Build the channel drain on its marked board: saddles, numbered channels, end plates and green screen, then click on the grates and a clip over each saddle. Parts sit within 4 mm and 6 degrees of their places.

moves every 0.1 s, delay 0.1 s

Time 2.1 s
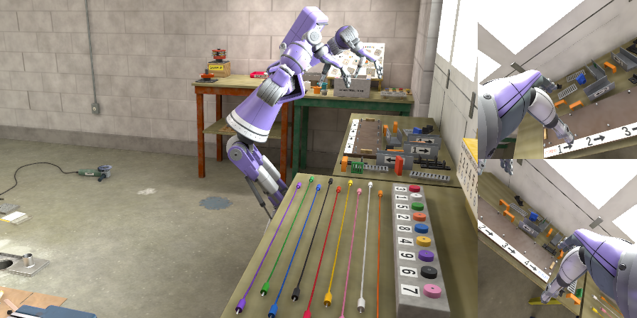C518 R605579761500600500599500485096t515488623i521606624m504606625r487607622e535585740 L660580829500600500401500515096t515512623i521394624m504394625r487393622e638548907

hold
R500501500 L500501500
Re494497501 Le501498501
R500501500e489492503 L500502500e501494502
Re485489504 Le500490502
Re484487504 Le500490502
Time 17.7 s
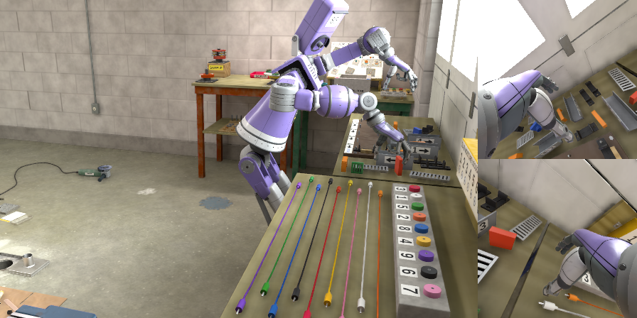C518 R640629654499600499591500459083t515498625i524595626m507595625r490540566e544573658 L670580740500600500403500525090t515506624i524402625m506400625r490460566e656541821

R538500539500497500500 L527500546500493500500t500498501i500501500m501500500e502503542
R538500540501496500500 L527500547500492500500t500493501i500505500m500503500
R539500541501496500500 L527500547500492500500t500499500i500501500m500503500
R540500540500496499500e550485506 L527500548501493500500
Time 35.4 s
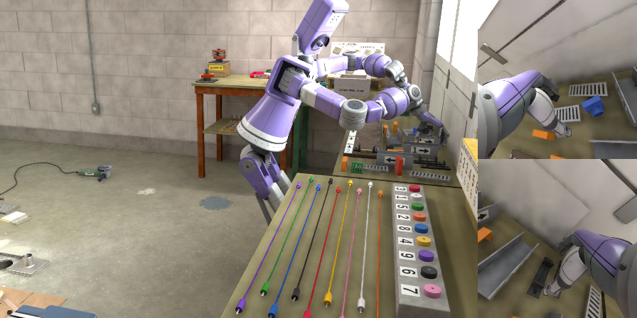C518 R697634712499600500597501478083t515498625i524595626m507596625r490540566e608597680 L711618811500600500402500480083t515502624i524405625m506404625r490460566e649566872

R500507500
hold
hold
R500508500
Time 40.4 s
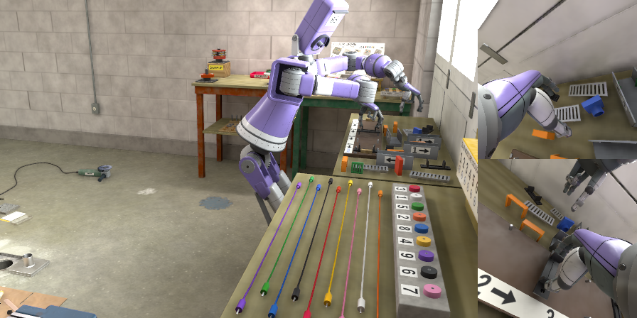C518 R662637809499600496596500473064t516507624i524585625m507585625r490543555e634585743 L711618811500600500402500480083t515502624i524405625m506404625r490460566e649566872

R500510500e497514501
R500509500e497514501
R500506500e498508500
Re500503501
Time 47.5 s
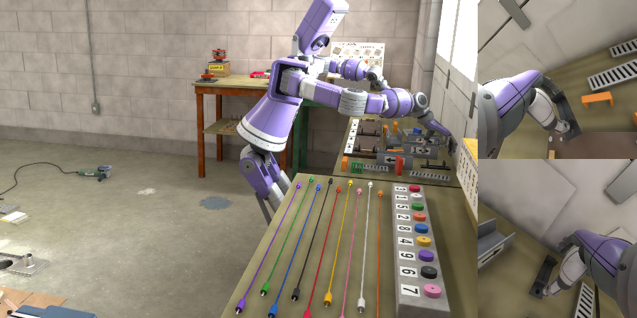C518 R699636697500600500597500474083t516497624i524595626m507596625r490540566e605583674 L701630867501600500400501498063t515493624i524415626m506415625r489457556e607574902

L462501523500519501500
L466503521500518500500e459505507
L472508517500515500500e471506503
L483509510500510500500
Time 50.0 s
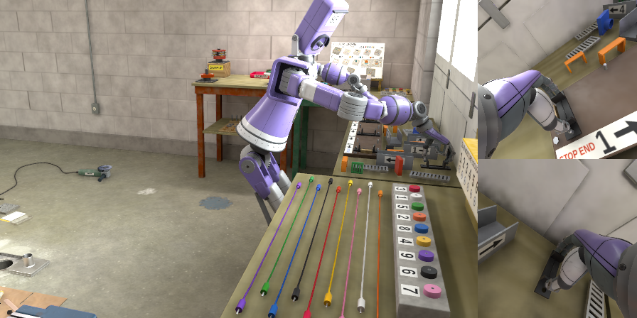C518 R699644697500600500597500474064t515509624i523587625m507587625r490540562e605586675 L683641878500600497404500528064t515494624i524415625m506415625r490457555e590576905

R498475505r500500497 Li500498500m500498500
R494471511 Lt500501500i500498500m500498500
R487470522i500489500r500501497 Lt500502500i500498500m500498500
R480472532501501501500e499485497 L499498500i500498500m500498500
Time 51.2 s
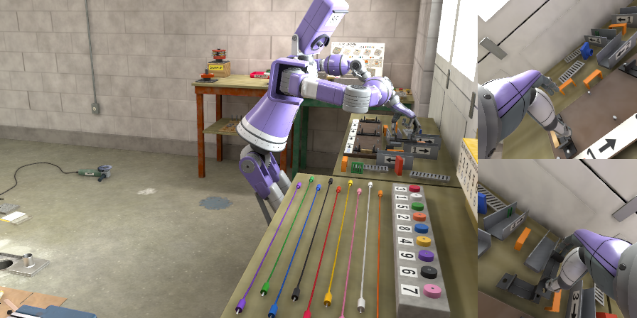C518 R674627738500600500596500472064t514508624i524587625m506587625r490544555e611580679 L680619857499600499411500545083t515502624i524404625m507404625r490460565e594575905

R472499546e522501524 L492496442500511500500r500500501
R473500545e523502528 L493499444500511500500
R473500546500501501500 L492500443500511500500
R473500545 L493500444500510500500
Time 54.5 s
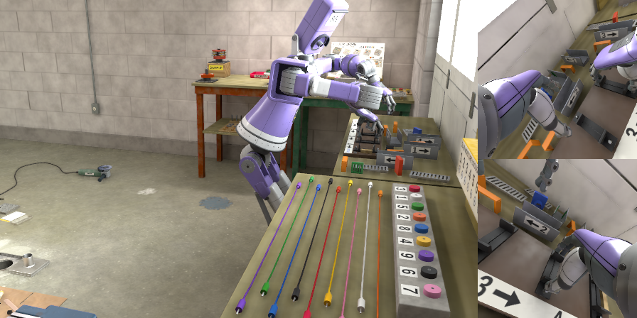C518 R652641775501600501595499470070t514505624i524590626m506590625r490544555e629584707 L673618807500600500430500571083t515502624i524404625m507404625r490460566e627571893

R500474496500498500500t501500500i500499500m500499500r500497511e500482493
R498463488500490500500t501506500i500498500r500497510e493474477 L500500500
R497460478500481500500t501515500i500494500m500492499r500499504e481470458 L500500498500501500500
R495464465500476500500t500501500i500499500m500498500r500500502 L499500486500506500500
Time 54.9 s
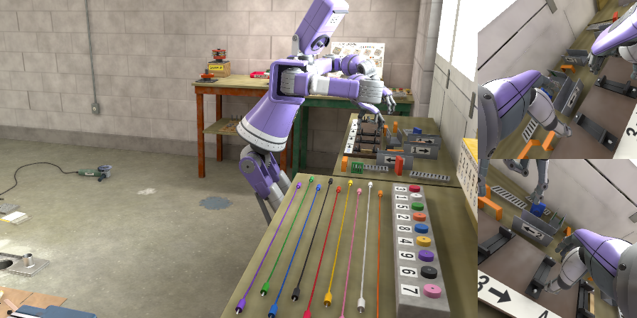C518 R651627771501600501599499484066t515509624i524590626m506588625r490540565e626574698 L673618807500600500430500572083t515502624i524404625m507404625r490460566e627571893

R494472455500475500500i500499500 L497500472500511500500
R494483449499475501500 L496501461500516500500
R493490447499474500500 L496500455500519500500e534495471
R493496445500474500500 L496500452500520500500e535494467
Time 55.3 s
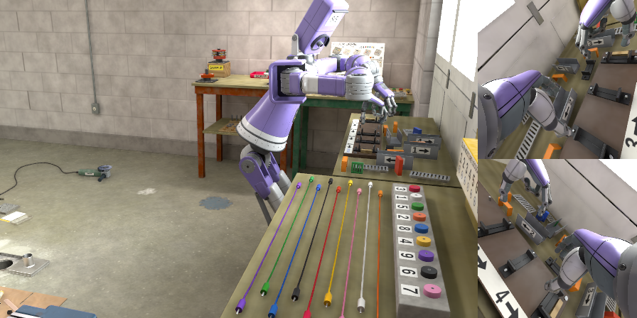C518 R648619751500600501598500520068t515506624i524589626m506588625r490540566e603569672 L672618792500600500447500585083t515502624i524404625m507404625r490460566e638570885

R493499444500474500500 L496499452500520500500e533495465
R493499443499474500500 L495499452500520500500e531496461
R493501445499475500500 L496501453500520500500e528498461
R494500445500475500500 L496502452499520500500e526501458
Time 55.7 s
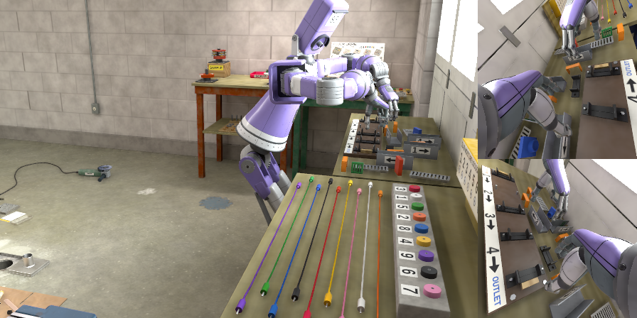C518 R645618728500600500584500553068t515505624i524589626m506588625r490540566e575570659 L670618772500600501473499596083t515502624i524404625m507404625r490460566e651568869

R494501448500475500500 L496504452499520500500e523502457
R494500455500478499500 L496508453500520500500
R495500467499483500500 L496514457500520500500
R497500482499490500500 L496523462499520500500
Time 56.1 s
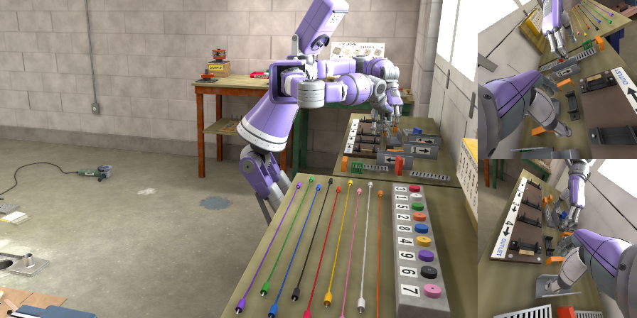C518 R643619709501600501565499576068t515505624i524589626m506588625r490540566e563572657 L668622753499600501502499600083t515502624i524404625m507404625r490460566e660571850

L497530469499518500500
L498534480499513499500
L499531490500508499500
L500519497
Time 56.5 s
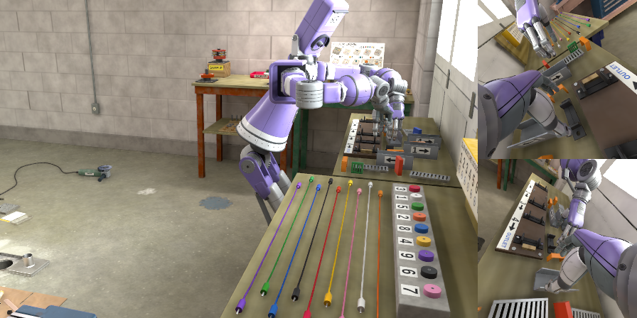C518 R643619708501600500562499578068t515505624i524589626m506588625r490540566e562572657 L667635743500600500523500597083t515502624i524404625m507404625r490460566e662580838

L500507500500501500500
R500500500
hold
L500501500
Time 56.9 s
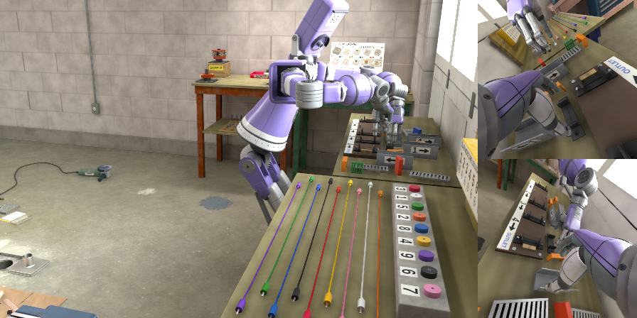C518 R643619708501600500562499578068t515505624i524589626m506588625r490540566e562572657 L667636743500600500523500597083t515502624i524404625m507404625r490460566e662581838

L501508499e500501499
L502516499e500505498
L502519499e499508498
L501517500t500497500i500503500m500503500e499508499
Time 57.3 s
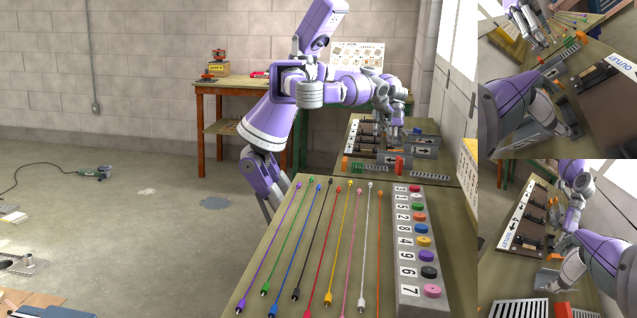C518 R643619708501600500562499578068t515505624i524589626m506588625r490540566e562572657 L668642743500600500523500597083t515502624i524404625m507404625r490460566e662583837

L500512500t500495500i500505500m500505500
L499508500t500495500m500505500
L500502499499500499500t500495500i500505500m500505500
Lt500495500i500505500m500505500
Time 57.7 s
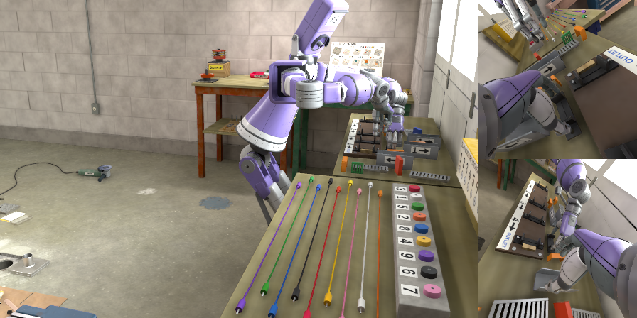C518 R643619708501600500562499578068t515505624i524589626m506588625r490540566e562572657 L668645743500600500523500597072t515497624i524410625m506410625r490460566e662585837

Lt500495500i500505500m500505500
Lt500495500i500505500m500505500
Lt500499500i500501500m500501500
R502500499 L500499500t500491500i499504500m500503500r500500499
R510500496500496500500 L500492501t500483499i499507500m500507499r500500497
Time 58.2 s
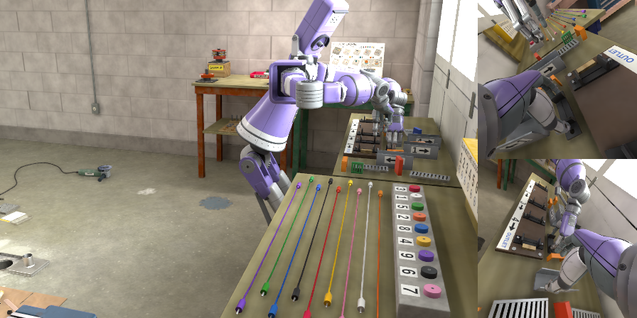C518 R643619708501600500562499578068t515505624i524589626m506588625r490540566e563572657 L668645743500600500523500597066t515495624i524413625m506413625r490460566e662585837

R520501493500491500500 L500482502500499500500t501478499i499510500m500509499
R528503490500487500500 L501473508500494500500m500510499r500500497
R531508488500485500500 L502468516500488500500t501479498i499512499m499512498r500500497
R526518490500484500500e534505508 L502469529500483501500e494476534
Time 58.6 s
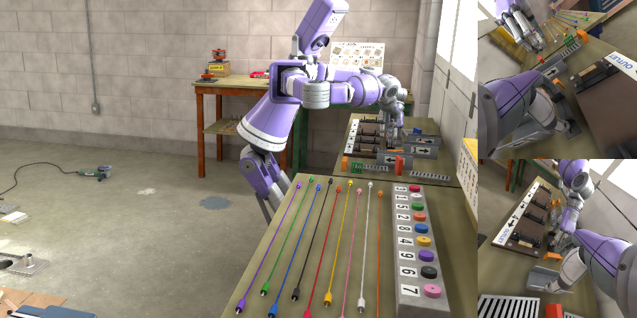C518 R651619704500600501551499586068t515505624i524589626m506588625r490540566e574573658 L668637745501600500518500598064t515492625i524413625m507413625r490460563e662579842

R519528494499484500500e528508508 L501474539500481501500r500499497
R510530497499488500500e519510506 L502483547500479500500m500511499r500499497
R504527499500493500500e511510504 L502492550501479500500
R501515499 L502497550501480501500t501478498m500510499r500499497
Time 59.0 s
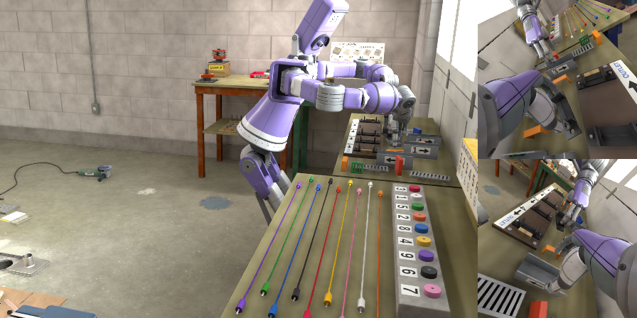C518 R658630702500600501533499594068t515505624i524589626m506588625r490540566e583577661 L669628762501600499490501599063t515493624i524414625m506414625r490459559e655572862

L502498549500480501500
L502501550500480500500
L502500550500480500500
R500500500 L502500550501480500500
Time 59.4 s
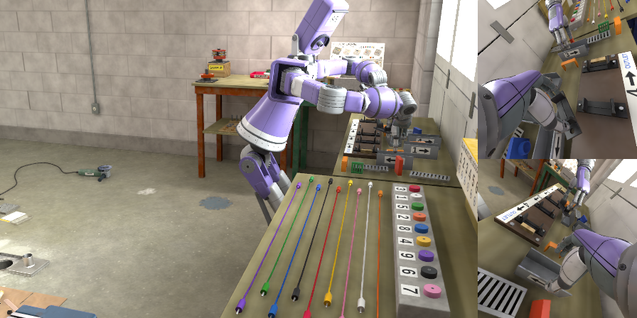C518 R658633702500600501532499595068t515505624i524589626m506588625r490540566e583577661 L670627783500600499461501592063t515493624i524414625m506414625r490458556e643573880

L502500550501480501500
L503500550501480501500
L503500551500479500500
L502500551500479500500
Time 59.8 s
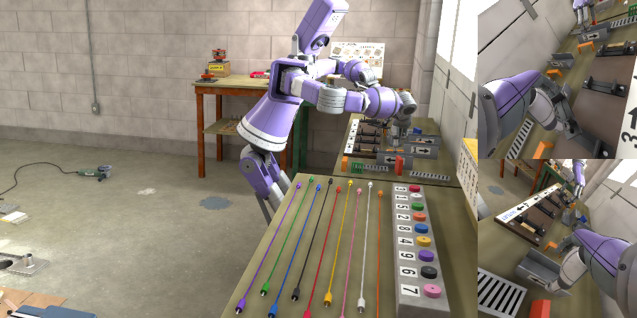C518 R659633702500600501532499595068t515505624i524589626m506588625r490540566e583577661 L671627803500600500436500577063t515493624i524414625m506414625r490458556e626574894

L502500550501480500500
L503500549501480500500
L503501550500480500500
L502502549500480500500e461503512
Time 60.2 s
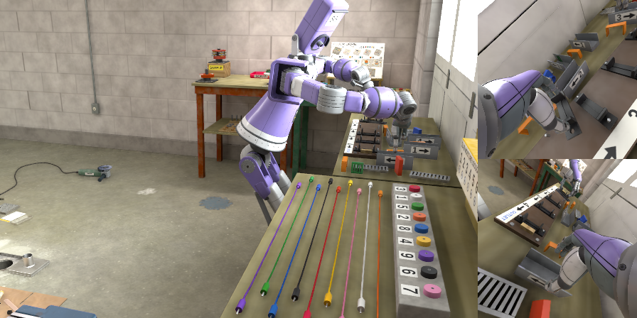C518 R659633702500600501532499595068t515505624i524589626m506588625r490540566e583577661 L672627825500600500416500554063t515493624i524414625m506414625r490458556e608573902

L502505547501481500500e466504509
L501512535501485500500e478504505
L501517523500489500500
L501514510500494500500
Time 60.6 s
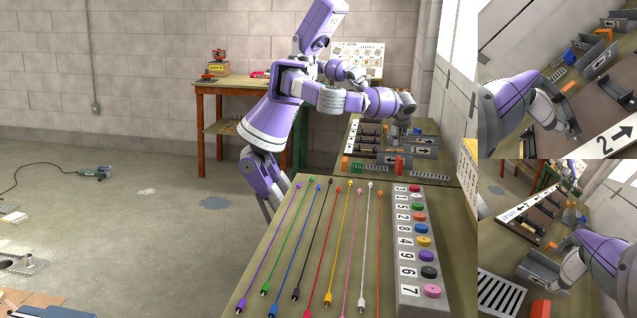C518 R658632702500600501532499595068t515505624i524589626m506588625r490540566e583577661 L672631842500600500405500533063t515493624i524414625m506414625r490458556e597574904

L500506504
L500500500
hold
R500501500 L500500499
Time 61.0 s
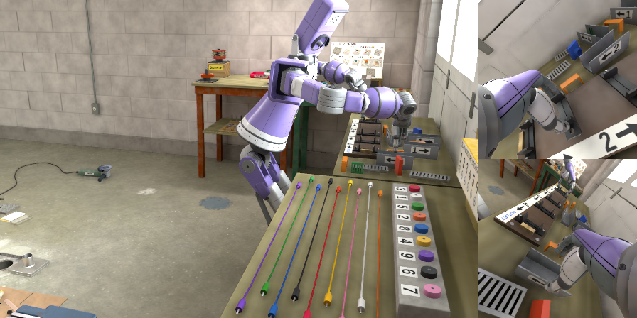C518 R658633702500600501532499595068t515505624i524589626m506588625r490540566e583578661 L673633844500600500404500529063t515493624i524414625m506414625r490458556e597574904

R500508499499499500500 L499503499501500500500
R500515498 L498506499502500500500
R500518499 L499509499502500500500
R500516499t500503500i500499500m500497500 L500509499
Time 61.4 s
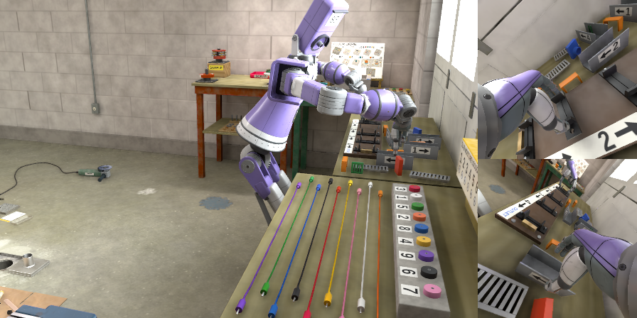C518 R659638701500600500531500595068t515505624i524589626m506588625r490540566e583579662 L672636843500600502404500529063t515493624i524414625m506414625r490458556e598574904

R500512500t500505500i500497500m500495500 L500510500
R500507500m500495500 L500511500
R500503500t500504500i500497500m500495500 L500511500
Rt500504500i500497500m500495500 L500509500
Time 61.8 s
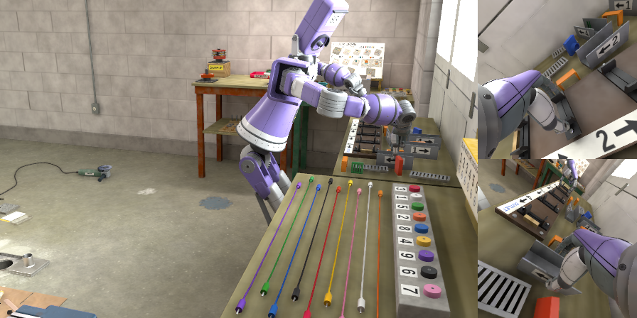C518 R659641701500600500531500595059t515510624i524586626m506583625r490540566e584581662 L672640843500600502404500529063t515493624i524414625m506414625r490458556e599574904

Rt500504500i500497500m500495500 L500505500
Rt500504500i500496500m500495500
Rt500504500i500496500m500498500
Rt500499500i500496500m500500499
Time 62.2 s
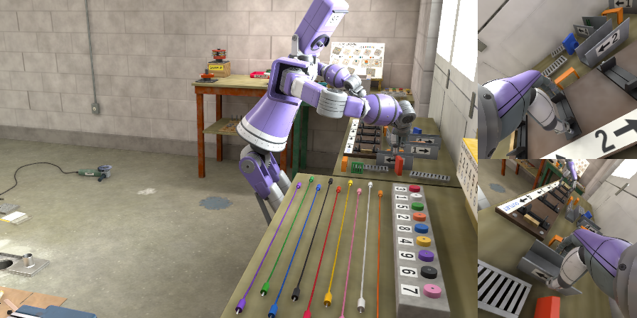C518 R659641701500600500531500595052t515513625i524581626m506579626r490540566e584581662 L672641843501600502404500529063t515493624i524414625m506414625r490458556e600574904

Ri500495500
Ri500495500
Ri500495500 Lt501483499i500508500m500508499r500499499
Rt500509499i500498499m500497500r500500499 Lt500494500i500503500m500503500r500499500
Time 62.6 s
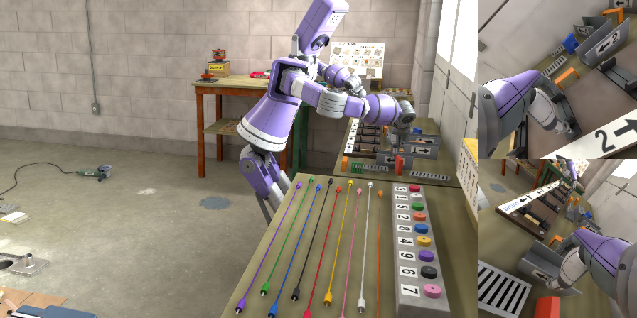C518 R658641701500600500531500595052t515511624i524577626m506579625r490540566e584581662 L672641843501600502404500529063t515493624i524414625m506414625r490457556e600574904

R500499500t501517498i500495499m500494499r500500497 L500500501t500501500i500499500m500499500r500501500
R500492501t502523496i499492498m500491498 Lt500501500i500499500r500501501
R500483502500499499500t502520497i499490498r500500497 Lt500501500i500498500m500498500
R500472508500493499500t501521497i499488498m499489498r500500497 L500500500t500502500i500497500m500497500
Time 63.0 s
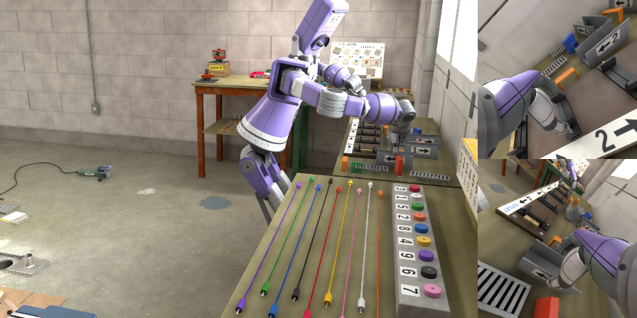C518 R659638701501600500531500595049t515515624i524578625m507578625r490540563e583580662 L672641843500600502404500529068t515495624i524413625m506413625r490458557e600574904

R500467516500486500500t501520497e513487504 L500497500t500505500i500494500m500494500r500500501
R500467531500479500500r500500497e524486509 L500486499t500507500i500493500m500493500r500501505
R499473544500475501500e529489513 L502473498t501500500i500501500m500501500r500502509
R498482553500473501500t501521497r500501497e535495518 L505461493t501491500i500507500m500505500
